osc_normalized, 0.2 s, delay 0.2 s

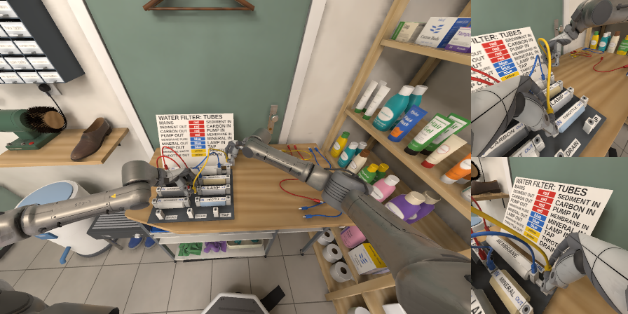R 718 84 966, -22 42 -88, 90 45 -1, 1, tips 18 38 122, 20 62 123, 7 49 68, -11 47 60. L 512 204 980, -13 -44 -89, -97 24 2, 0, tips 18 -39 122, 19 -63 123, 7 -48 68, -11 -47 60. Base. Head 3 43. Camera 139 8 1535, 72 4 -69, 6 -100 0

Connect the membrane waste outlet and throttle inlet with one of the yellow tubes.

[-0.002, 0.000, -0.021, 0.000, 0.000, 0.000, 1.00, 0.000, 0.000, 0.000, 0.000, 0.000, 0.000, 0.000, 0.000, 0.000, 0.000, 0.000, 0.000, -0.003, 0.000, -0.039, 0.000, 0.000, 0.000, 1.00, 0.000, 0.000, 0.000, 0.000, 0.000, 0.000, 0.000, 0.000, 0.000, 0.000, 0.000, 0.000, 0.000, 0.000, 0.000, 0.000, 0.000]
